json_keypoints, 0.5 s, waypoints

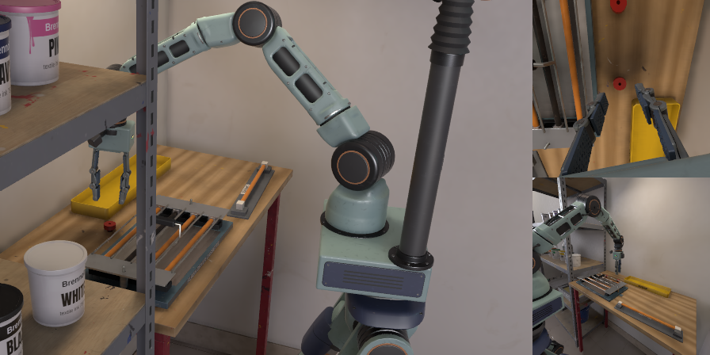R 614 -107 88, 6 -1 -100, 99 8 6, 50. Base. Camera 124 1335 795, 7 -92 -39, -99 -11 7
{"arm": {"points": [606.9, -105.9, 208.1, 579.4, -110.2, 86.3, 648.6, -104.5, 90.4]}, "base": [0.0, 0.0, 0.000]}

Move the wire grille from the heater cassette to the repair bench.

{"arm": {"points": [572.8, -91.3, 233.1, 555.0, -84.1, 110.1, 617.5, -103.0, 117.5]}}
